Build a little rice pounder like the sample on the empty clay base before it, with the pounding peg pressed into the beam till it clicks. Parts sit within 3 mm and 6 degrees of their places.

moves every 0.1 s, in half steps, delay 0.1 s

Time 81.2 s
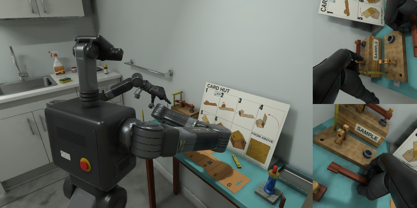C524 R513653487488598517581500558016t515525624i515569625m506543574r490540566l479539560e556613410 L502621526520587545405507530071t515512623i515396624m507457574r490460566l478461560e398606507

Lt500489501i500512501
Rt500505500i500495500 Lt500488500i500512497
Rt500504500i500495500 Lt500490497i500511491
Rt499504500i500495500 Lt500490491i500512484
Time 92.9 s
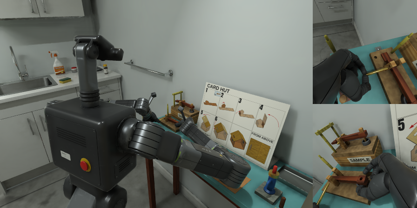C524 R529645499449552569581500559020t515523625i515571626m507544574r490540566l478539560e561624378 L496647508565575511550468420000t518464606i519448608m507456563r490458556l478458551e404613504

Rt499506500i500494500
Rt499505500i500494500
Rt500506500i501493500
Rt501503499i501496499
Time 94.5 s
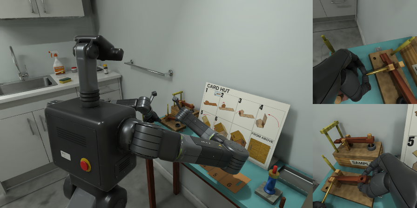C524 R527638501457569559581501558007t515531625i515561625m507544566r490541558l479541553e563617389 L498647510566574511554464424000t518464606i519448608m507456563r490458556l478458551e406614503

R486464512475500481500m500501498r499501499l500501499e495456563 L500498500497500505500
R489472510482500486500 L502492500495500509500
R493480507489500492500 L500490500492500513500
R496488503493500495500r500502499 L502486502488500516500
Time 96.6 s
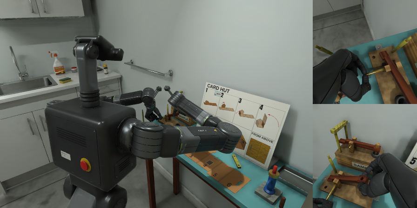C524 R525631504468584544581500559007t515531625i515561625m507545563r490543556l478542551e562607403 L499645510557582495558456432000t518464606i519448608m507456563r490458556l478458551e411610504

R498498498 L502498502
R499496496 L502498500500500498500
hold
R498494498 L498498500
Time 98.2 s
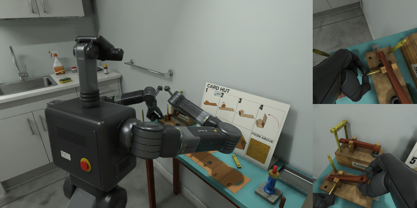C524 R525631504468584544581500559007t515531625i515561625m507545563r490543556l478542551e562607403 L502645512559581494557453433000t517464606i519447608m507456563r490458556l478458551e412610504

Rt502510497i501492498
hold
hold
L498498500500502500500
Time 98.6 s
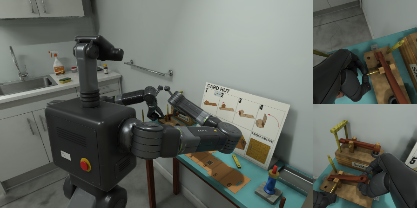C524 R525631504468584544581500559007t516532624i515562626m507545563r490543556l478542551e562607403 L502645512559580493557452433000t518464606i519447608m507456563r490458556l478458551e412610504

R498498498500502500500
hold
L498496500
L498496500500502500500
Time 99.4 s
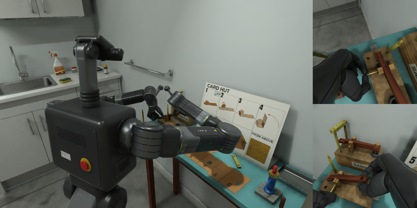C524 R525631504469584544581500558007t516532624i515562626m507545563r490543556l478542551e562608403 L503645513559580491556452432000t518464606i519447608m507456563r490458556l478458551e412610504

R500496498 L502496500
hold
R498494498 L500496502
R496496501
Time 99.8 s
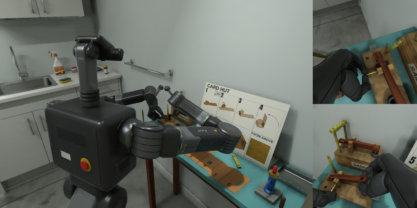C524 R525631504469584544581500558007t516532624i515562626m507545563r490543556l478542551e562607403 L503645513559580491555451433000t518464606i519447608m507456563r490458556l478458551e413610503

R496498503 L499498504
R496500503
R498502500 L498500502
R497502496 L502500498
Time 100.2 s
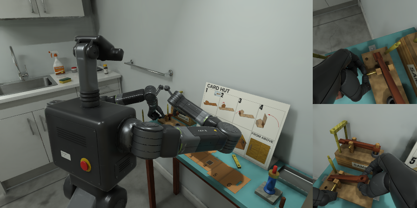C524 R525631504469584544581500558007t516532624i515562626m507545563r490543556l478542551e561608403 L503645514559580491555451433000t517464606i519447608m507456563r490458556l478458551e413610504

R499500496 L504500497500500498500
L504498499
L502496502498500498500
R500500498 L503496504
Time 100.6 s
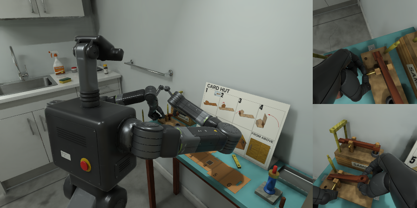C524 R525631504469584544581500558007t516532624i515562626m507545563r490543556l478542551e562608403 L504645514560579490555450433000t517464606i519447608m507456563r490458556l478458551e413610503

R499506496 L507496505498500498500
R503518492 L509498509495500497500
R505528489 L511498508495500497500
R505534489 L509498507495500497500
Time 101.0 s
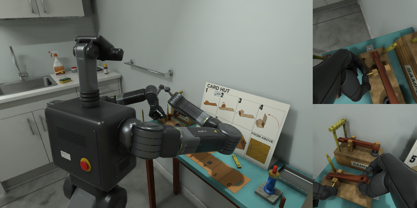C524 R526633503469584544581500558007t516532624i515562626m507545563r490543556l478542551e562609402 L506645515561579489555448434000t517464606i519447608m507456563r490458556l478458551e414610503

R503534492 L509498505
R501536494 L507496505498500498500
R500534498
R498528498e497508496 L500498502
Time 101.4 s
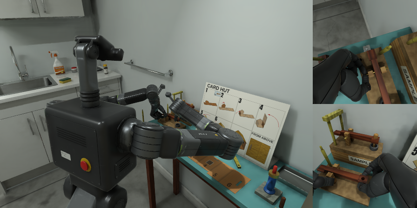C524 R527640502469584544581500558007t516532624i515562626m507545563r490543556l478542551e562612399 L508645516562577487554446435000t517464606i519447608m507456563r490458556l478458551e415610503

R498518500
hold
hold
R498498498
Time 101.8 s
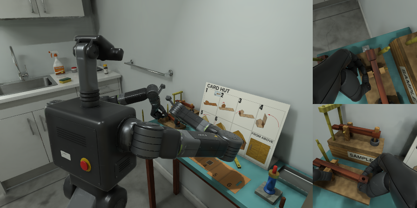C524 R527645502469584544581500558007t516532624i515562626m507545563r490543556l478542551e561613398 L508645517562577487554446435000t517464606i519447608m507456563r490458556l478458551e416610503

hold
Rt499509497i502490497
Lt501498499i501502499
Lt501500500i500501500
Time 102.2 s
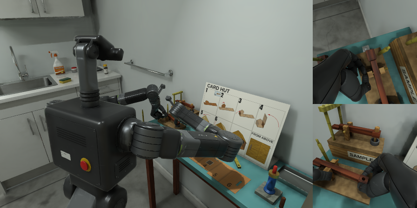C524 R527645502469584544581500558007t515531624i516562626m507545563r490543556l478542551e561613398 L508645517562577487554446435000t517464606i519447608m507456563r490458556l478458551e416610503

Lt500501500i500499500
Lt500502500i500498500
Lt500502500i500497500
Lt500503500
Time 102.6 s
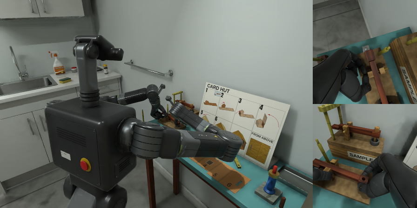C524 R527645502469584544581500558007t515531624i516562626m507545563r490543556l478542551e561613398 L508645517562577487554446435000t518465606i519446608m507456563r490458556l478458551e415610503

Lt500508500i499491499m500501504r500500503l500501503
Lt500509501m500500506r500501504
Lt500508501i499494500m500500506r501503504l501502506
Lt500502500m500500506r500501505l500501503
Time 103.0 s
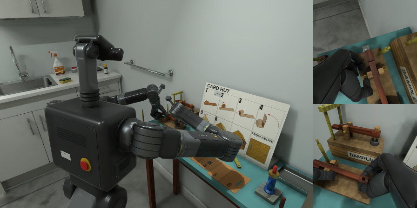C524 R527645502469584544581500558007t515531624i516562626m507545563r490543556l478542551e561613398 L508645517562577487554446435012t517474607i518437607m507456568r490459559l478459554e415610503

L495496497t500497499m500501505r500500504l500500503
L493496495t500495499m500500504r500499503l500500502
L491496493t500496500r500500502
Rt501509498i501491497 L491498491500500498500r500500502
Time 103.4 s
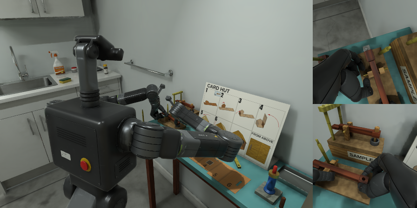C524 R527645502469584544581500558007t515531624i516562626m507545563r490543556l478542551e561613398 L508644516562577487554446435010t518472606i518436608m507457574r490460564l478460558e415610503

L491498493l501500501
hold
hold
Ll500501501
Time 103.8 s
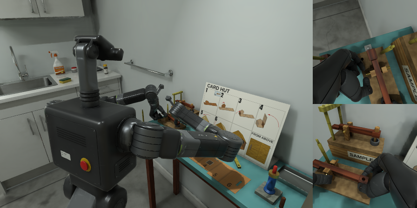C524 R527645502469584544581500558007t515531624i516561625m507545563r490543556l478542551e561613398 L506644515563577487553445435009t518470607i518436608m507456574r490460566l479460559e414611503

hold
Lt500498500i500503500
Lt500495500i500505500
Li500505500
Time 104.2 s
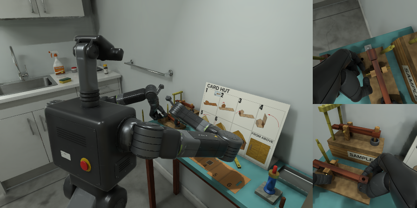C524 R527645502469584544581500558007t515531624i516561625m507545563r490543556l478542551e561613398 L506645515563577487553445436007t518469607i518438608m507456574r490460566l478461560e414611503

Li501505500
Lt500498500i501505500
Li501505500
Lt500498500i500505500
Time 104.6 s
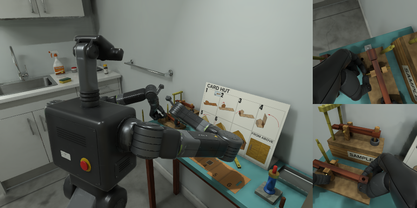C524 R527645502469584544581500558007t515531624i516561625m507545563r490543556l478542551e561613398 L506644515563577487553445435000t518465607i519444608m507456574r490460566l478461560e414611503

Lt500497500i500504500
Lt500497500
Lt500500499i500502499
Lt501498497i501504497m500500498r500500498l501500498
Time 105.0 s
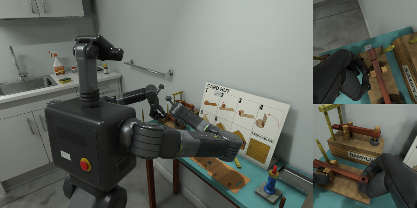C524 R527645502469584544581500558007t515531624i516561625m507545563r490543556l478542551e561613398 L506644515563577487553445435000t517463607i519447609m507456574r490460566l478461560e414611503

Lt501496496i501505496m500500497r500500497
Li501504497m500500497r500500497l501499497
Lt500494498i501505498m500500497r500500497
Lm500500497r500500497l501500498
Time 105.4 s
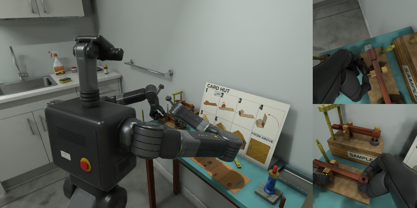C524 R527645502469584544581500558007t515531624i516561625m507545563r490543556l478542551e561613398 L507645515563577487553445435000t518464606i519448608m507456571r490460563l479460557e414611503

Li501505497m500500497r500500497l500500498
hold
Lm500500497r500499497l500500498
Rt502509498
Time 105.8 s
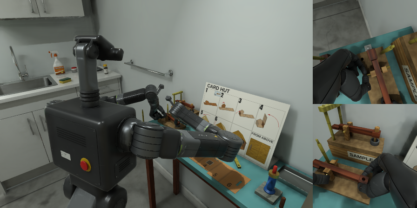C524 R527645502469584544581500558007t515531624i516561625m507545563r490543556l478542551e561613398 L506644515563577487553445435000t518464607i519448608m507456568r490460560l479460554e414611503

L502498500m500500497r500499497l500499498
L504498501
L507496503m500499498r500499498l500499498
L505498503
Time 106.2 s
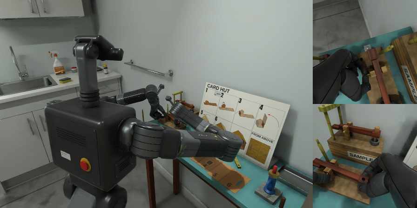C524 R527645502469584544581500558007t516531625i516561625m507545563r490543556l478542551e561613398 L507644516563577487553445436000t518464607i519448608m507456564r490459557l478459552e414610503

L505498503
Lm500500499r499499500l500499500
hold
L500498500
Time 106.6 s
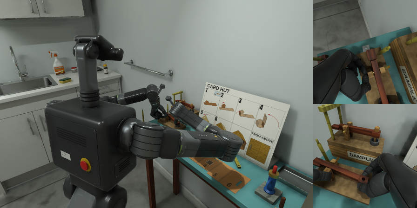C524 R527645502469584544581500558007t516531625i516561625m507545563r490543556l478542551e561613398 L508644516563577487553445436000t517464607i519448608m507455563r490458556l478458551e415610503

hold
hold
Lt501495497i501505497
Lt500498499i500502499
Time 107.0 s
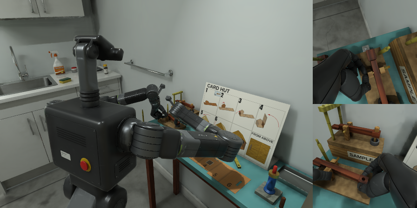C524 R527645502469584544581500558007t516531625i516561625m507545563r490543556l478542551e561613398 L508644516563577487553445435000t517464607i519448608m507455563r490457556l478458551e415610503

Lt500501500i500499500
hold
Lt500502500i500498500
Lt500503500i500497500
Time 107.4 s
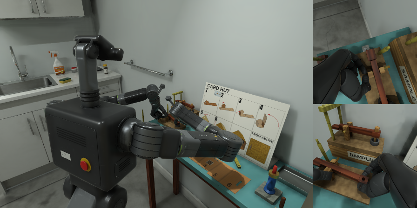C524 R527645502469584544581500558007t516531625i516561625m507545563r490543556l478542551e561613398 L508644516563577487553445435000t517464607i519447608m507455563r490457556l478458551e415610503

Lt500505500i499496500
Lt500508500i499490500m500501505r500501502l501502502
Lt500506500m500501506r500502506l500501503
Lt500503500m499500507r500500505l501502505
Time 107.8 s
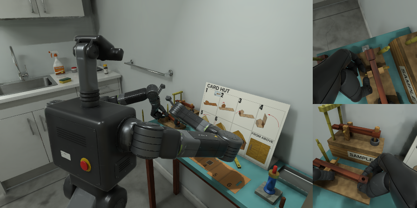C524 R527645502469584544581500558007t516531625i516561625m507545563r490543556l478542551e561613398 L508645516563577487553445435009t517471607i518439608m507456565r490458557l478459552e415610503

Lt500499500m499500506r500500503l500501503
Lt500498500m500500505r500500502
Lt500498500r500500502l500500502
L496496499m500500502r500500502
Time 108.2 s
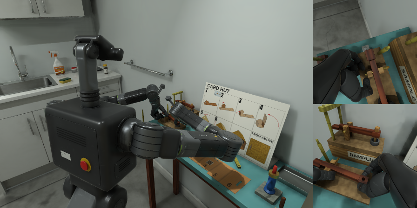C524 R527645502469584544581500558007t516531625i516561625m507545563r490543556l478542551e561613398 L508645516563577487553445435010t517471607i518435608m506456573r490459562l478460556e415610503

Lr500500502
Lr500500502l501500502
L498498498
Lr500501501
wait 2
L500498500
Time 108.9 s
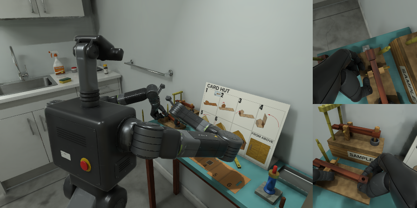C524 R527645502469584544581500558007t516531625i516561625m507545563r490543556l478542551e561613398 L508644516563577487553445435009t517470607i518435608m506456574r490460566l479461559e415610503

L504500501
hold
Rt500510497i501492498 L504498501
hold
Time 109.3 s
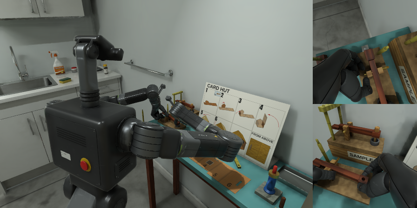C524 R527645502469584544581500558007t516531625i516561625m507545563r490543556l478542551e561613398 L509645517563577487553445435009t517470607i518435608m506456574r490460566l479461559e416610502

hold
hold
Lt500497500i500503500
Lt500495500i500506500
hold
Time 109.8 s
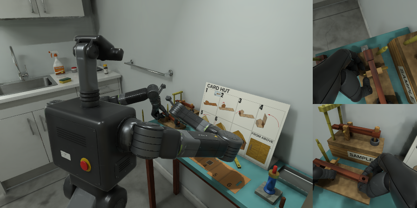C524 R527645502469584544581500558007t515532624i515562626m507545563r490543556l478542551e561613398 L509645517563577487553445435009t517470607i518436608m506456574r490460566l479461559e416610502

Lt500501499i500501499
Lt501500499i501503498m500500499l500500499
Lt501498498i501504497m500500497r500500497l500500497
hold
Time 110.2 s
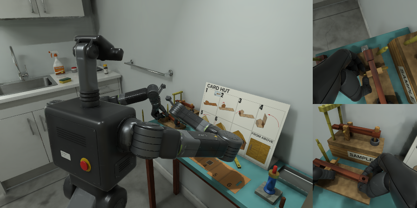C524 R527645502469584544581500558007t515532624i515562626m507545563r490543556l478542551e561613398 L509645517563577487553445435005t517468606i518439608m506456574r490460566l479461559e416610502

L500498498t501497499i500504499m500500497r500500497l501500497
Lt501496499m500500497r500500497l501499498
Lt501498499m500500497l501499498
Lt501497498m500500497r500499497l500500498
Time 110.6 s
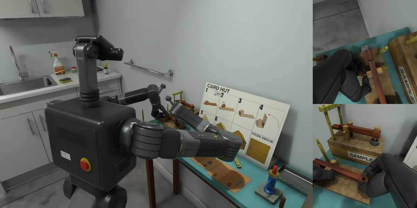C524 R527645502469584544581500558007t515532624i515562626m507545563r490543556l478542551e561613398 L509645517563577487553445435004t517467606i518440607m506456570r490460562l479460556e416610502

Lt501496498m500500497l500500498
Lm500500497r500499497l500500498
L497498496m500500497l500499498
Lr500499498
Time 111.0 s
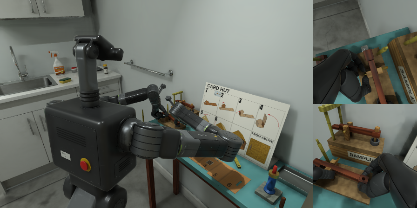C524 R527645502469584544581500558007t515532624i515562626m507545563r490543556l478542551e561613398 L509645517563577487553445435004t517467606i518440607m506456566r490459559l479460553e416610502

L495500497t501497498m500499498l500499499
L495498497t501498498i500502499m500499500
L495498497m500500502r500500502l501500502
Lm500500503l501501502
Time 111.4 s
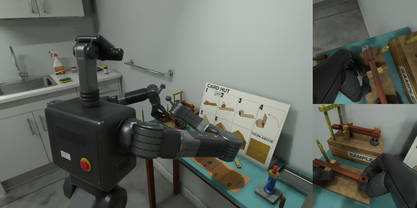C524 R527645502469584544581500558007t515532624i515562626m507545563r490543556l478542551e561613398 L509645516563577487553445435004t517467606i518441607m506455564r490458557l478459551e416610502

Li500502500m500501503r500500502l500501502
hold
L498498498
L497498496
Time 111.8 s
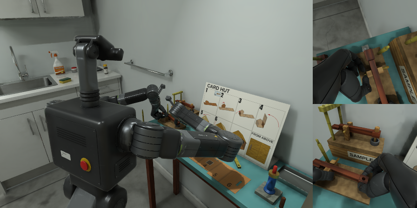C524 R527645502469584544581500558007t515532624i515562626m507545563r490543556l478542551e561613398 L509645516563577487553445435004t517467606i518440607m506456567r490458559l478460554e416610502

L495498497
Rt500508498i501490497 L493498497t500499500i500502499r500500501l501500501e494494503
L492498497t500498500i500503499
Lm500499500r499500500l501500500
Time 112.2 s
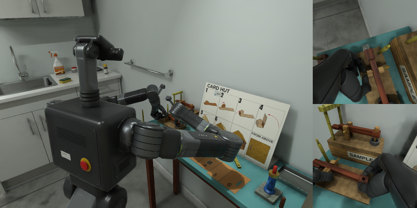C524 R527645502469584544581500558007t515532624i515562626m507545563r490543556l478542551e561613398 L508645516563577487553445436001t517465605i518442607m506457567r490458560l478460554e415610503

Lt500499501i500501501m500500507r500501506l500501505
Lt500497501i500503501
Lt500497501i500504501r500501505l500501504
Lt500497501i501504500
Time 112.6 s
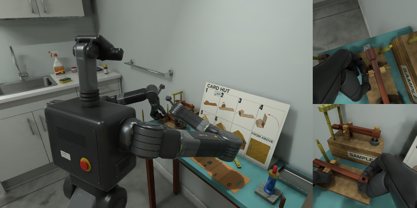C524 R527645502469584544581500558007t515531624i515562625m507545563r490543556l478542551e561613398 L508645516563577487553445435000t518463606i519445608m506457573r490459565l479461558e415610503

Lt500501500i500501500
Lt500498498i500502498r500500499l500500499
Lt501496497i501504497m500500497r500500497l501500497
hold
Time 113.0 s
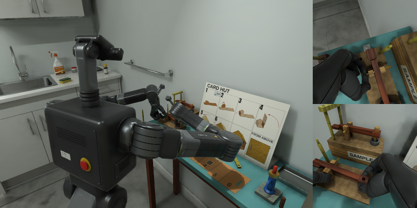C524 R527645502469584544581500558007t515531624i515562625m507545563r490543556l478542551e561613398 L508645516563577487553445435000t517462606i519447608m506457574r490460566l479461559e415610503

Rt500506499i501494499 Li501505498m500500497r500500497l501499497
Rt500501500i500499500 Lm500500497r500500497
Rt500499500i500501500 Li500504498m500500497r500500497l500500498
Rt500499500i500501500 Lt500497499m500500497r500500497l500500498
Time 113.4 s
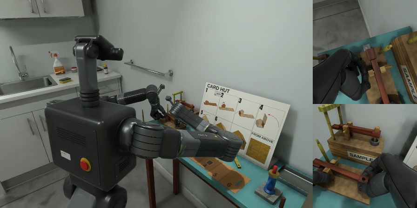C524 R527645502469584544581500558008t515531625i515562626m507545563r490543556l478542551e561613398 L508645516563577487553445435000t518461605i520449607m506457570r490460562l479460556e415610503

Rt500498500i500502500 Lt500496499i501503498m500500497r500500497l500500498
Rt500498500i500502500 Lm500500497r500499497l500499498
Rt500494500i500506500m500500502r500499502l500499501 Lm500500497l500499498
Rm500498506r500497503l500500503 Li500504498r500499498
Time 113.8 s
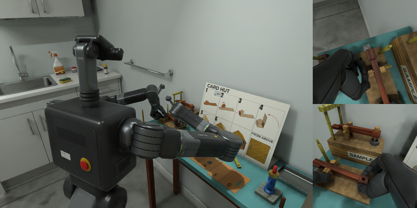C524 R527645502469584544581500558011t515529625i515565626m507545563r490543556l478542551e561613398 L508645516563577487553445435000t518460606i520449607m506457566r490460558l479460553e415610503

Rm500499504r500499505l500499504 Lt500496498m500499498r500499499l500499499
Rm499500506r500499503 Lt500499500i500501500r500499499
Rm499500506r500500502l501498504 Lm500499501r500499501l500500501
Rm500500502r500499505 Lt500498499i500502499m500500503r500500502l501501502
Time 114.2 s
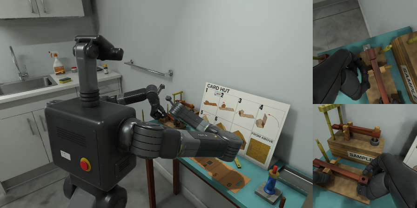C524 R527645502469584544581500558018t515524625i515570626m507544569r490541560l478541555e561613398 L508645516563577487553445435000t518460606i519449607m507456563r490459557l478459551e415610503

Rm500500502l501499503 Lt500498499i500502499m500500503r500500503l501501502
Rm500500502r500499503 Lm500501503l501501502
Rm500500502r500500502l500500501 Ll500500501
Rm500500501l500500501 Ll500500501
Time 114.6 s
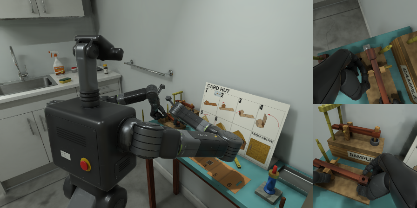C524 R527645502469584544581500558018t515523625i515570626m506544573r490540565l479539559e561613398 L508645516563577487553445435000t517460606i519449608m507456567r490458560l479460554e415610503

Rm500500501 Lt500499499
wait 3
Rt500501500 L493498495
L487496492500502500500
R498492498 L481492493500508500500
R498486498 L477484495500516500500
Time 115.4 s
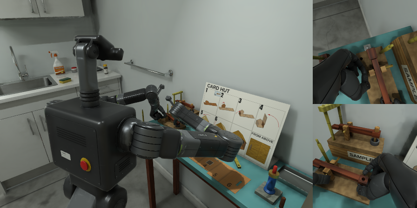C524 R527645502469584544581500558018t515524625i515570626m506544574r490540566l479539560e561613398 L507645515563577487553445435000t517461606i519449608m507457567r490458560l479460555e414610503

R494474499498500498500 L481472507498530502500
R486466498495498497500 L486462518499542504500t500498500
R461462493488496490500 L492460529499550504500
R436464489479494483500 L497462533499554504500t501498499
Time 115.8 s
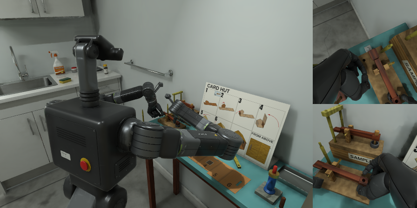C524 R526641502469585543581500558018t515524625i515570626m506544574r490540566l479539560e561612399 L503640516558578475542446427000t517461606i519449608m507457568r490458560l479460555e410608505

R403466485470492476500 L499468535499556504500
R387468484466492471500e446454617 L503472538498558502500
R378470481461490469500 L506480540498558502500t500498499
R384474480461490469500e422438616 L510484539499554504500
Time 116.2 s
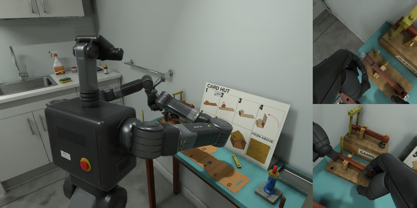C524 R510635498480594526578499562017t515524625i515570626m506544574r490540566l479539560e555606416 L503634522542579455514445417000t518460606i519449608m507457568r490458560l479460555e410602506

R398484482466490475500e425430598 L509492533501548504500
R423494485475494479500e437426572 L508496527500540502500
R454502488484496488500e458446542 L507500519500528502500
R475502493491498493500e477468521 L508498511500516502500
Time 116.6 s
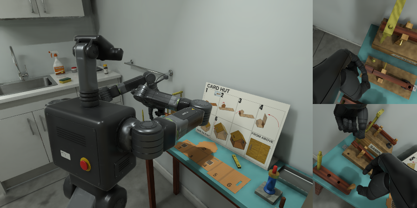C524 R491632494497600504574499567017t515524625i515570626m506544574r490540566l479539560e541593435 L504633529524579443487444418000t517460606i519449608m507457568r490458560l479460555e417597505

Re491486507
L502498500502502500500
R500498498
Lt500499499
